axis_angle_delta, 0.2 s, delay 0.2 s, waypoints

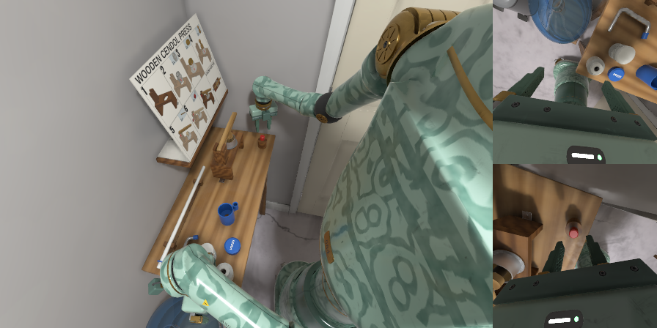R 282 -613 919, 0 0 -100, -94 -34 0, 42. L 407 61 978, 0 0 -100, 0 -100 0, 110. Base. Camera 273 158 1620, 8 -62 -78, -100 -7 -5

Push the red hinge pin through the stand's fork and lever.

right position: 0.2 0.0 -2.6
left position: 0.0 0.0 0.0
base: -0.1 0.0 0.0
